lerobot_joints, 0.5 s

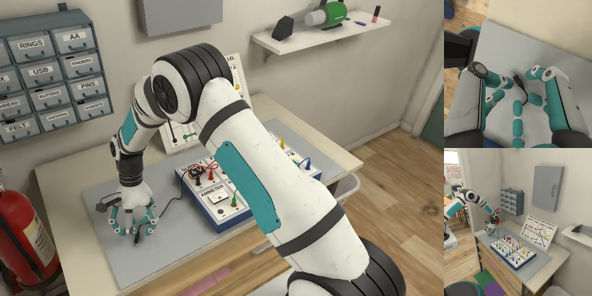R joints -12 53 88 15 52 32, 575 159 46, -25 15 -96, 82 -50 -30, 36, tips 0 -26 132, 34 -11 147, 15 21 133, -15 21 132, -33 -11 147. Torso joints 729. Base. Camera -35 255 811, 66 -41 -63, -52 -85 1
{"j1.pos": -11.6, "j2.pos": 52.8, "j3.pos": 88.4, "j4.pos": 14.8, "j5.pos": 52.4, "j6.pos": 32.4, "grip.pos": 23, "thumb_x.pos": 0.0, "thumb_y.pos": -25.8, "thumb_z.pos": 132.4, "index_x.pos": 33.7, "index_y.pos": -11.2, "index_z.pos": 147.2, "middle_x.pos": 15.4, "middle_y.pos": 21.0, "middle_z.pos": 132.6, "ring_x.pos": -15.5, "ring_y.pos": 20.7, "ring_z.pos": 132.3, "little_x.pos": -33.3, "little_y.pos": -10.7, "little_z.pos": 146.6, "t1.pos": 728.5, "forward.pos": 0.0, "left.pos": 0.0, "turn_left.pos": 0.0}

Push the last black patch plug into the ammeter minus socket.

{"j1.pos": -11.7, "j2.pos": 53.5, "j3.pos": 87.9, "j4.pos": 15.0, "j5.pos": 52.1, "j6.pos": 32.8, "grip.pos": 23, "thumb_x.pos": 0.0, "thumb_y.pos": -26.2, "thumb_z.pos": 133.0, "index_x.pos": 31.7, "index_y.pos": -10.2, "index_z.pos": 147.2, "middle_x.pos": 15.6, "middle_y.pos": 20.7, "middle_z.pos": 132.2, "ring_x.pos": -15.4, "ring_y.pos": 21.1, "ring_z.pos": 132.0, "little_x.pos": -31.3, "little_y.pos": -10.7, "little_z.pos": 146.6, "t1.pos": 728.6, "forward.pos": 0.0, "left.pos": 0.0, "turn_left.pos": 0.0}
